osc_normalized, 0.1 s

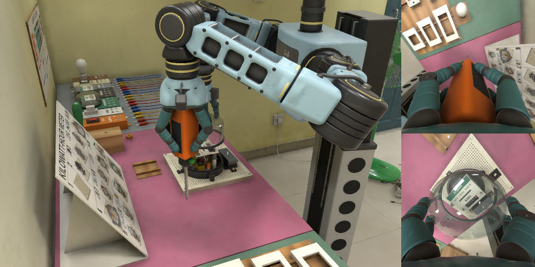R 369 25 167, -1 0 -100, -51 -86 1, 112, tips 19 -71 127, 19 72 127, -19 72 127, -19 -72 127. L 433 388 302, 0 0 -100, 100 -9 0, 19, tips 19 17 130, 19 -18 130, -19 -17 130, -19 17 130. Base. Camera 447 973 612, -7 -89 -45, -100 8 -1

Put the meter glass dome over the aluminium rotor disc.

[0.000, 0.000, 0.000, 0.000, 0.000, 0.000, -1.00, 0.000, 0.000, 0.000, 0.006, -0.008, 0.001, 0.006, 0.000, 0.000, 0.006, 0.000, 0.000, 0.000, 0.000, 0.000, 0.000, 0.000, 0.000, 0.92, 0.000, 0.000, 0.000, 0.000, 0.000, -0.006, 0.000, -0.006, 0.000, 0.000, 0.000, 0.000, 0.000, 0.000, 0.000]
